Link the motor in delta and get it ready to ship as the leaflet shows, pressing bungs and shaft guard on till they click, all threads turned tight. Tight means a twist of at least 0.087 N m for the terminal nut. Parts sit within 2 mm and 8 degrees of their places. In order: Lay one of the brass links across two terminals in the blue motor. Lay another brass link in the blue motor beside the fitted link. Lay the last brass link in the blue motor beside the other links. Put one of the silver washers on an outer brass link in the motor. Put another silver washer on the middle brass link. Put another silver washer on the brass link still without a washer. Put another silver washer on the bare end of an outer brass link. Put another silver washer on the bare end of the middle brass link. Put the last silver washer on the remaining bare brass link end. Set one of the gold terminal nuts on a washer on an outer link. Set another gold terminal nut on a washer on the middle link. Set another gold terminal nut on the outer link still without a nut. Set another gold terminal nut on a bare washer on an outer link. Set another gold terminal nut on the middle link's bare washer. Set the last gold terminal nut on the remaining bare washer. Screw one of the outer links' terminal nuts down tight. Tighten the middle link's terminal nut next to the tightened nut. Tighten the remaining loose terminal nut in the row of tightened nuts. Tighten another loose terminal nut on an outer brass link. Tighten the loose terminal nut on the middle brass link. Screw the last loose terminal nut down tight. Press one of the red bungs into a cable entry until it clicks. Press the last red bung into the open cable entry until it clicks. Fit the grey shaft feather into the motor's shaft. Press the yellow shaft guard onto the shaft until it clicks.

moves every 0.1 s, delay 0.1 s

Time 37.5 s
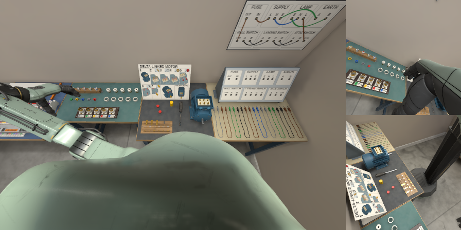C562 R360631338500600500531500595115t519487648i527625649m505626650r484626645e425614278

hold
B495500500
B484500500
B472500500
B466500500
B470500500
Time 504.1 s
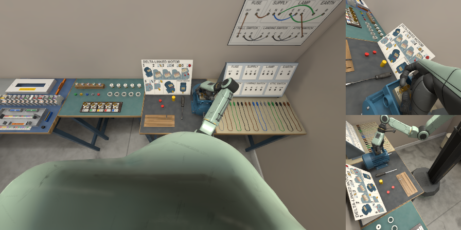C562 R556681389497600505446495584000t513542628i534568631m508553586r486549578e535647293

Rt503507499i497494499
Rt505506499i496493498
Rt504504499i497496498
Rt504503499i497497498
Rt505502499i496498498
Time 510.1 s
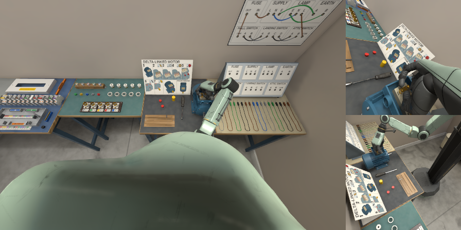C562 R556681389497600505446494584000t512546628i535565631m508553586r486549578e535647293

Rt505503500
Ri497497499
Rt505502499i497497498
Rt506502498
Rt506502498i496497497
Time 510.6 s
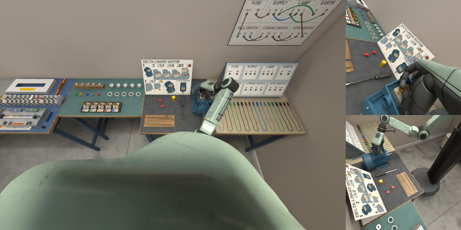C562 R557681389497600505446494584000t515546629i531565632m508553586r486549578e535647293

Rt506503497i496497497
Rt506503497i496497497
Rt506504498
Ri499496498
Rt502499500i499501500
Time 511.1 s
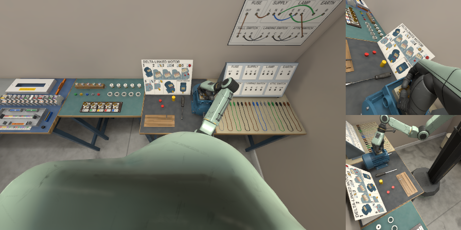C562 R556681389497600505446495584000t522543629i525567631m508553586r486549578e535647293

Rt501496500i499505500
Rt500495500
Rt497496500i503504500
R500500500t492500500i507500500
Rt489504500i510496500
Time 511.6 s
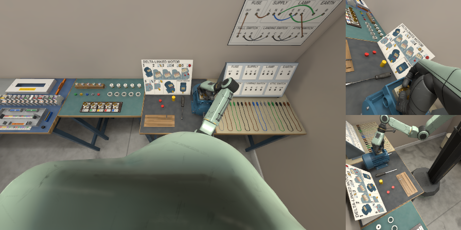C562 R556681389497600505446495584004t521539629i526572631m508553586r486549578e535647293

Rt490506499i508495500
Rt496506499i503494499
Rt500506499i498494499
Rt504506499i496493498
Rt505504500i496495499
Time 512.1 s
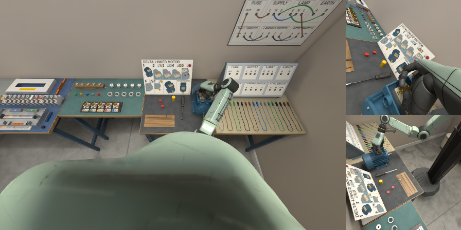C562 R556681389497600505446495584000t513547628i533563630m508553586r486549578e535647293

Ri497497499
Rt505503499
Ri497497497
Rt506502498i496498497
Rt507502497i496497497
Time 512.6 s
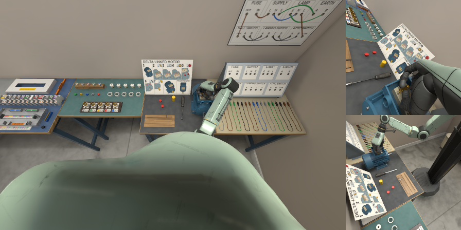C562 R557681389497600505446494584000t515546629i531565632m508553586r486549578e535647293

Rt507503497i496497497
Rt506503498i497496498
hold
Rt502499500i498501500
Rt501497500i499503500
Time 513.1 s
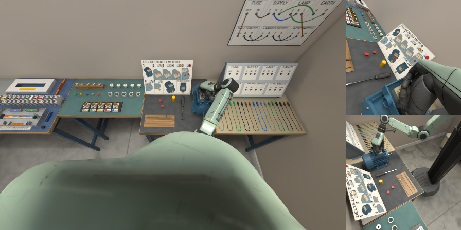C562 R556681389497600505446494584000t522543629i525567631m508553586r486549578e535647293

Rt501495500i499505500
Rt498496500i501505500
Rt494499500i506502500
Rt490503500i510498500
Rt489505500i509495500
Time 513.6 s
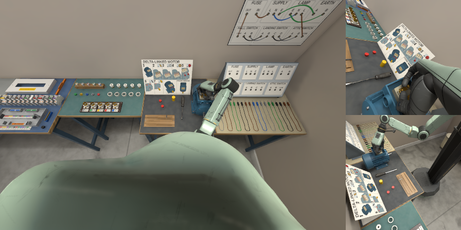C562 R556681389497600505446495584004t519539629i528572631m508553586r486549578e535647293

Rt493506499i504494499
Rt499506499i500494499
Rt503506499i497493499
Rt505506499i496494499
Rt505503500
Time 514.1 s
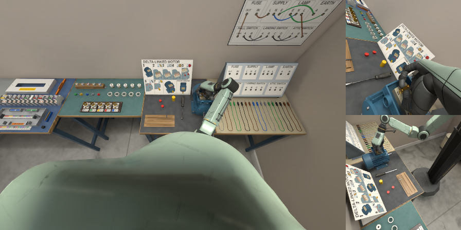C562 R557681389497600505446495584000t513547628i533563631m508553586r486549578e535647293

Rt504503499
Rt505502498i497497497
Rt506502498i496498497
Rt507502498i495498497
Rt506503498i495497497
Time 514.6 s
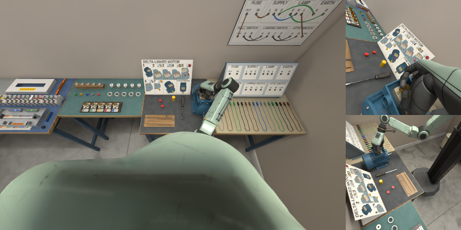C562 R556681389497600505446495584000t517545629i530565632m508553586r486549578e535647293

Rt506503498
Ri498496498
Rt505504497
Rt502498499i499502499
Rt501495499i499505499
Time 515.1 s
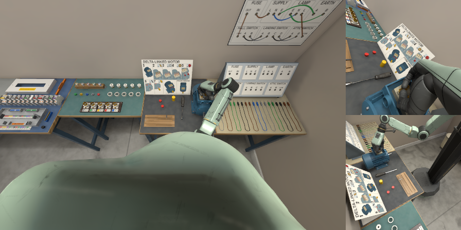C562 R556681389497600505446495584000t523543629i525566631m508553586r486549578e535647293

hold
Rt495497500i503503500
Rt491501500i508499500
Rt489505500i511496500
Rt492506500i507495500
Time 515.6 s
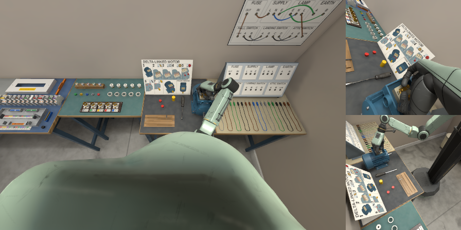C562 R556681389497600505446495584003t517540628i530570631m508553586r486549578e535647293

Rt497506500i502495500
Rt501506499i497494499
Rt504506499i496493498
Rt504504500i496495499
Rt504503500i497497499
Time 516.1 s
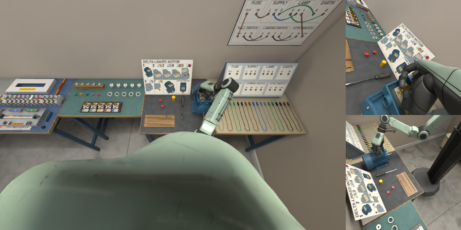C562 R556681389497600505446494584000t513547628i533563631m508553586r486549578e535647293

Rt505502499
Rt506502498i497497497
Rt507502498i496498497
Rt507503498i496498497
Rt506503498i496497498
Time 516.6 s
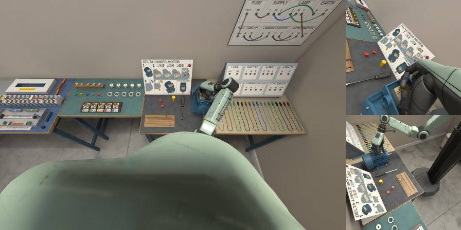C562 R556681389497600505446495584000t518545629i529566631m508553586r486549578e535647293

Rt506503498i497496498
Ri498496498
Rt502499499i498501499
Rt501496499i499504499
Rt500495499i499505500
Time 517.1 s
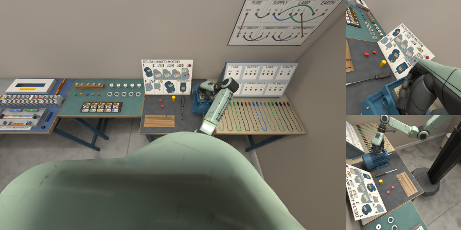C562 R556681389497600505446495584000t523543629i525567631m508553586r486549578e535647293

Rt497496500i502504500
R500500500t493499500i507501500
Rt489503500i510497500
Rt490506500i509495500
Rt495506500i504494500
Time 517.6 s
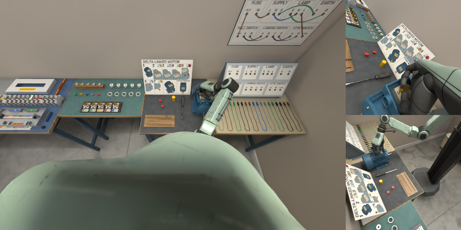C562 R556681389497600505446495584002t514541628i533570631m508553586r486549578e535647292

Rt500506500i499494500
Rt503506499i496493498
Rt504506499i495494498
Rt504503500i497497499
Rt505503499i497497498
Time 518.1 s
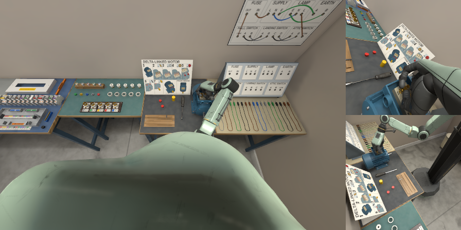C562 R556681389497600505446494584000t514547629i533563631m508553586r486549578e535647293

Ri497497497
Rt506502498i496497497
Rt506502497i495497497
Rt507503497i496497497
Ri497497498
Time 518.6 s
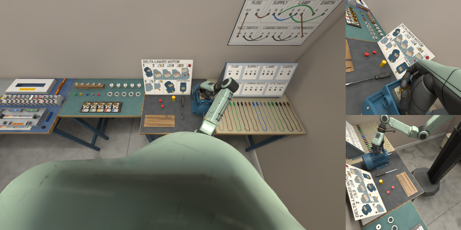C562 R556681389497600505446495584000t519544629i528566632m508553586r486549578e535647293

Rt505504498
Rt504504498i499496498
Rt502497500i499502500
Rt501495500i499505500
Rt499495500i501505500
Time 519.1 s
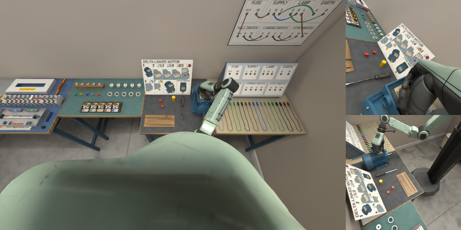C562 R557681389497600505446495584000t523543628i525567631m508553586r486549578e535647293

Rt494497500i504503500
Rt490502500i509498500
Rt489505500i510495500
Rt493506500i506494500
Rt498506500i501494499
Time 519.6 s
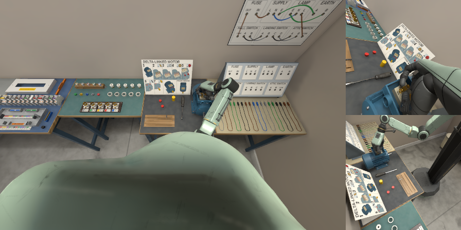C562 R556681389497600505446495584000t514542629i535568632m508553586r486549578e535647293

Rt502506499i497494498
Rt504506499i495494498
Rt504504499
Rt504503499
Rt504503498i497497498
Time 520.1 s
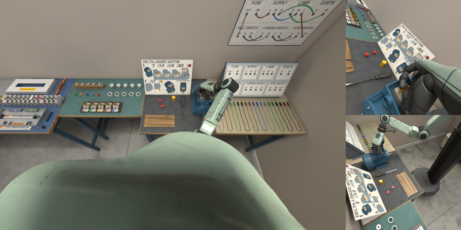C562 R556681389497600505446494584000t514546629i532563632m508553586r486549578e535647293

Rt505503498i497498498
Rt505503497i496498497
Rt506503497
Rt506503498i496498498
hold
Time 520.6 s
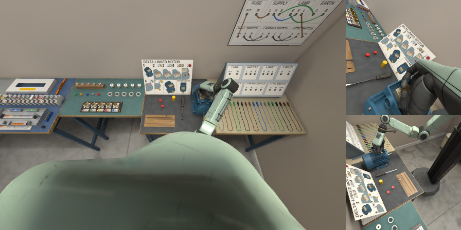C562 R556681389497600504446495584000t519544629i528565631m508553586r486549578e535647293

Rt505504498
Rt502504498i499498499
Rt501500498i499502499
Rt500496499i499506500
Rt500495499
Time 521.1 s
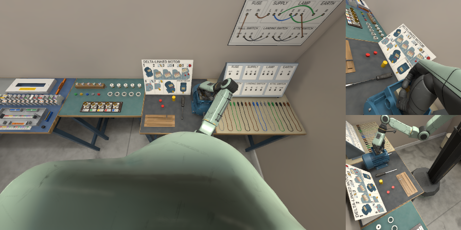C562 R556682389497600504446495584000t523543629i525567631m508553586r486549578e535647292

hold
Rt499498500
Ri501501500
Rt499500500i500501500
Rm500500501
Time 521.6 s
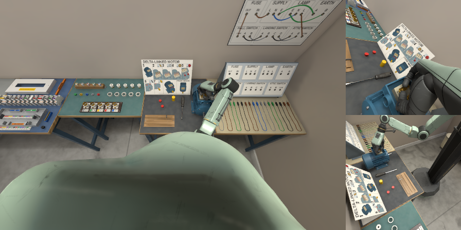C562 R557681389497600505446495584005t522538628i525572631m508553586r486549578e535647293

Rt500501501i499501500m500499503r500500502
hold
hold
R499500499502503501500t500501500
R500500499505506503500
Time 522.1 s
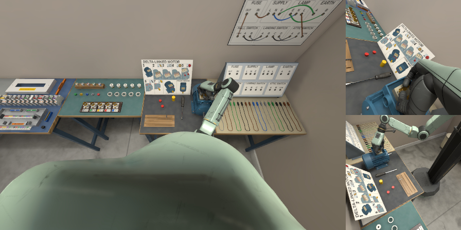C562 R556681389497600505447494584004t522539629i524573631m508552589r486549579e535647292

R501500498507509504500
R501500498508511504500
R500501499507509503500
R499501499505505502500
R500501500502502501500
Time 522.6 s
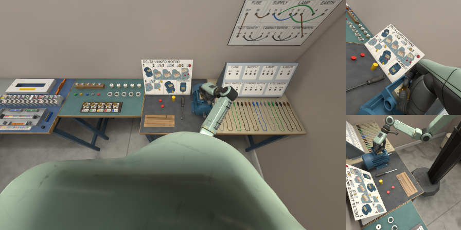C562 R556681389493598518462480590004t522540629i524573631m508552589r486549579e532652284

hold
hold
hold
Rt500502500i501497500
Rt500505500i501494500
hold
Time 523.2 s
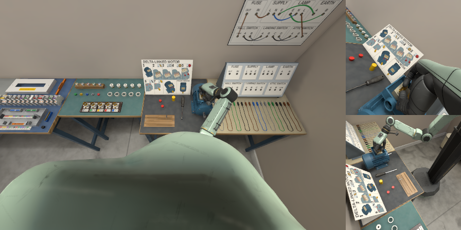C562 R557682389492598519463479590003t522540629i524573631m508552589r486549579e531653283

Rt500504500i501494500
Rt500498500i501494500
Rt500502498i500496498
Ri500497497m500500498r500500498
R500501499
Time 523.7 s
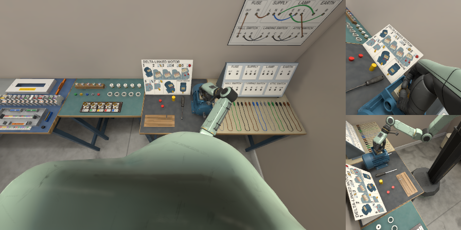C562 R557681389492598519462479590000t522543629i525566632m508552589r486549579e531653283

Ri501496497m500500497r500500497
Rt501505499i501494497
Rt501505498i501493497m500500498r500500498
Rt501506498m500500498
Ri502492496r500500499
Rt501507497i502492495r500500499
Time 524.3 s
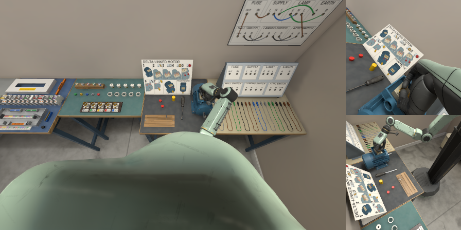C562 R557681389492598519462479590000t522544628i524567632m508552585r486549575e531653283

Ri502491495m500500499
Rt501508496
Rt501509496i502490494m500500499r500500499
hold
hold
Rt501510495i501488493m500500499r500501499
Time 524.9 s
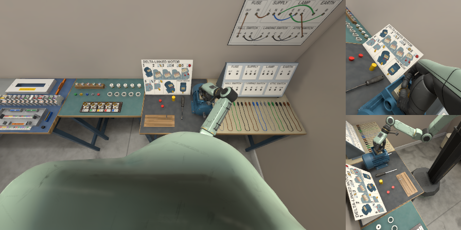C562 R557681389492598519463479590000t523544629i526567632m508552584r487549574e531653283

hold
Rt501511494i501487492m500500498
hold
Rt501513494i500487492r500500499
hold
Rt501509495i496490494
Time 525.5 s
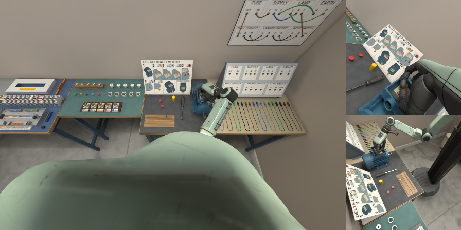C562 R557681389492598519463479590000t522544628i532565631m508552581r486550573e531653283

Rt501502499i497496498
Rt501499500i499500500r500500501
Rt502499500i502500499
Rt501498500i501502500
hold
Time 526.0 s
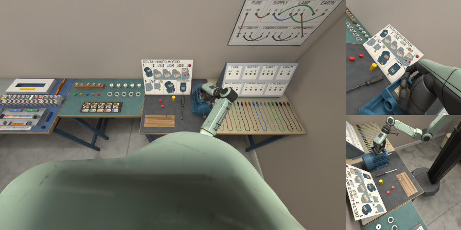C562 R556682389492598519462479590000t522544628i530566631m508552581r486550573e531653283

Rt500496500i499506500m500500503r500499502
Ri497506499m500500505r500499504
Rt500498500i496504499m499500506r500499505
Rm499500505
Ri497500500r500500502
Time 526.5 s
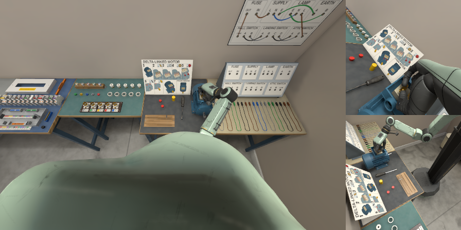C562 R556682389492598519462479590004t522540628i527573631m508552587r487549578e531653283

Rr500500501
Rr500500501
Ri499500500
hold
R500499500
R499496500500499500500
R499494500500497500500
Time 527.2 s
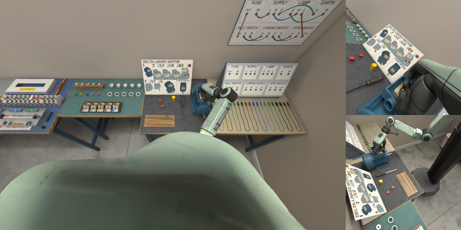C562 R556681389492598519462479590004t522540629i524573631m508552589r487549579e531653283

R499496500500496500500
R500499500500496500500
hold
hold
hold
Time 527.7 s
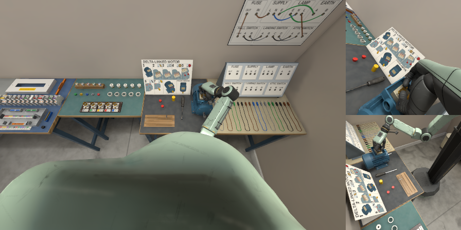C562 R556680389491598519457479588004t522540629i524573631m508552589r487549579e532652284

R499503500
R499506500
hold
hold
hold
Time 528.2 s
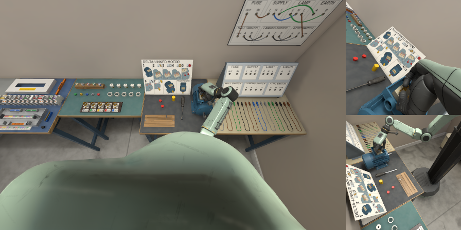C562 R556681389491598519457479588004t522540629i524573631m508552589r487549579e532652284

Rt500503500i500497500
Rt500505500i501495500
hold
Rt500504500i501495500
Rt500498500i500495500
R500500500t500499500i500499500
Rt501508495i501491494m500500499r500500499
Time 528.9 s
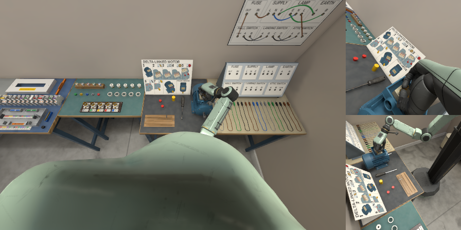C562 R556681389491598519457479588000t522543629i525567632m508552589r487549579e532652284

Rt503519490i504484489m500500496r500500496
Rt504525484i506478483
Rt504525485m500500496r500500496
Rt504526484i506476482m500500496r500500497
Rr500500497
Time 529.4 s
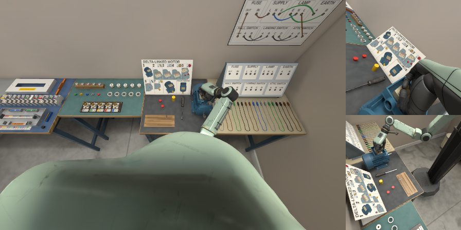C562 R556681389491598519457479588000t522543629i524567631m508552585r487549575e532652284

Rm500500496r500501497
hold
Rm500500496r500501497
hold
Rm500501497r500501497
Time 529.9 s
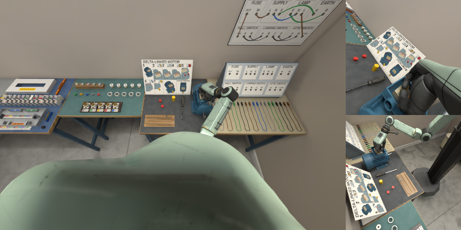C562 R556681389491598519457479588000t522544629i524567632m508552579r487550571e532652284

hold
hold
Rm500501499r500501499
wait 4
R500500500500505500500
R500500500500511500500
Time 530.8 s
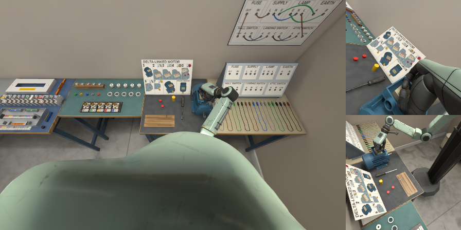C562 R556681389491598519458480589000t522544629i524567632m508554576r486552567e532652284

R501500500501514500500
R501500500501514500500
R501500500500513500500
R501500500500513500500
R501500500500514500500
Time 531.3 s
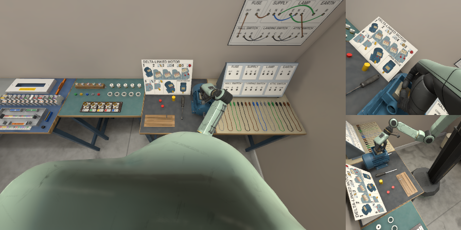C562 R556681389496598520482479596000t522544629i524567632m508554576r486552567e527656279

R501500500500514500500
R501500499500514500500
R501500499501514500500
R501500500501514500500
R501500500500513500500
